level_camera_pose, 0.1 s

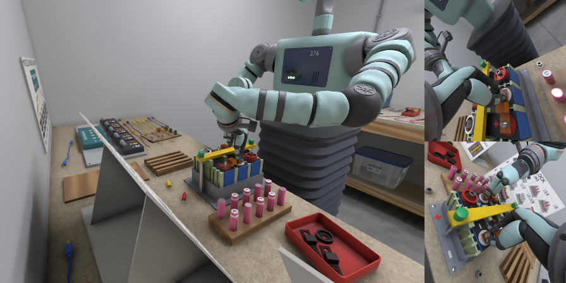R 69 254 700, 0 100 0, -46 0 -89, 2, tips 12 29 104, 14 49 105, 5 38 52. L 85 255 583, 0 100 0, -47 0 -88, 2, tips 14 -30 104, 13 -51 105, 6 -37 53. Base. Camera 378, 1 34 94, 100 -2 0
R517564425500600500454500411002t500500500i500500500m500500500 L521564396500600500453500412002t500500500i500500500m500500500 B500500500

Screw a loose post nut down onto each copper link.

R517563425500600501474501404003t500499500 L521564396500600500473500404003i500499500
